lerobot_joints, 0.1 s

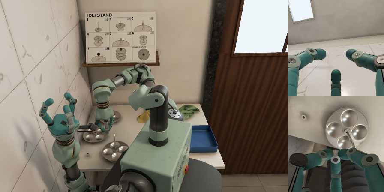R joints 108 49 -93 127 -111 112 30, 383 -210 195, 0 0 -100, -98 -20 0, 10, tips 0 -14 146, 11 6 146, -10 5 146. L joints 45 -15 -10 139 -5 14 67, 262 162 610, -26 14 96, 4 -99 15, 40, tips 0 28 146, 24 -14 147, -24 -14 146. Torso joints 312. Base. Camera -175 584 959, 34 -79 -51, -92 -39 -2
{"right_j1.pos": 108.2, "right_j2.pos": 49.1, "right_j3.pos": -92.8, "right_j4.pos": 126.7, "right_j5.pos": -110.9, "right_j6.pos": 112.0, "right_j7.pos": 29.7, "right_grip.pos": 7, "right_thumb_x.pos": 0.0, "right_thumb_y.pos": -14.1, "right_thumb_z.pos": 145.7, "right_index_x.pos": 11.1, "right_index_y.pos": 6.2, "right_index_z.pos": 145.7, "right_middle_x.pos": -10.4, "right_middle_y.pos": 5.5, "right_middle_z.pos": 145.6, "left_j1.pos": 44.7, "left_j2.pos": -14.9, "left_j3.pos": -10.1, "left_j4.pos": 138.6, "left_j5.pos": -4.7, "left_j6.pos": 13.6, "left_j7.pos": 67.4, "left_grip.pos": 28, "left_thumb_x.pos": 0.0, "left_thumb_y.pos": 27.9, "left_thumb_z.pos": 146.3, "left_index_x.pos": 24.2, "left_index_y.pos": -14.0, "left_index_z.pos": 146.5, "left_middle_x.pos": -24.2, "left_middle_y.pos": -13.9, "left_middle_z.pos": 146.4, "t1.pos": 311.6, "forward.pos": 0.0, "left.pos": 0.0, "turn_left.pos": 0.0}

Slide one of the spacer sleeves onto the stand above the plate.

{"right_j1.pos": 109.8, "right_j2.pos": 53.9, "right_j3.pos": -91.7, "right_j4.pos": 132.5, "right_j5.pos": -109.2, "right_j6.pos": 113.6, "right_j7.pos": 30.2, "right_grip.pos": 0, "right_thumb_x.pos": 0.0, "right_thumb_y.pos": -3.1, "right_thumb_z.pos": 139.9, "right_index_x.pos": -3.8, "right_index_y.pos": -2.8, "right_index_z.pos": 136.7, "right_middle_x.pos": 3.6, "right_middle_y.pos": -2.3, "right_middle_z.pos": 136.8, "left_j1.pos": 44.7, "left_j2.pos": -14.9, "left_j3.pos": -9.9, "left_j4.pos": 138.6, "left_j5.pos": -4.6, "left_j6.pos": 13.7, "left_j7.pos": 67.4, "left_grip.pos": 28, "left_thumb_x.pos": 0.0, "left_thumb_y.pos": 28.2, "left_thumb_z.pos": 147.1, "left_index_x.pos": 23.7, "left_index_y.pos": -13.9, "left_index_z.pos": 146.5, "left_middle_x.pos": -24.4, "left_middle_y.pos": -14.1, "left_middle_z.pos": 146.5, "t1.pos": 311.5, "forward.pos": 0.0, "left.pos": 0.0, "turn_left.pos": 0.0}
